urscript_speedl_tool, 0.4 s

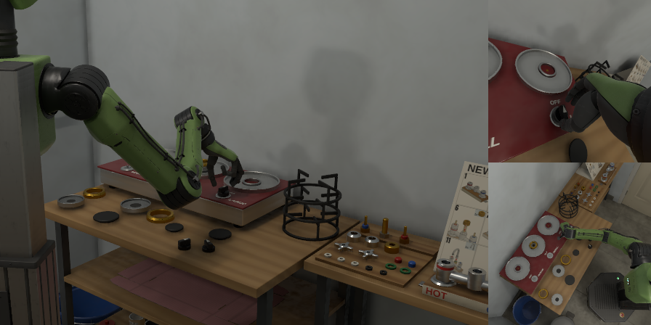R -48 634 1818, 0 100 0, 98 0 22, 39, tips 15 20 124, 24 74 125, 7 74 125, -10 41 66. Base. Camera 1559, 1 30 95, 100 -2 0

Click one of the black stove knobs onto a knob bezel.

speedl(in_tool([0.001, 0.000, 0.049, -0.01, 0.00, -0.11]), a=5)
rq_move(149)
set_thumb([0.000, 0.000, 0.000])
set_index([0.000, 0.000, 0.000])
set_middle([0.000, 0.000, 0.000])
set_ring([0.000, 0.000, 0.000])
set_base([0.000, 0.000, 0.000])
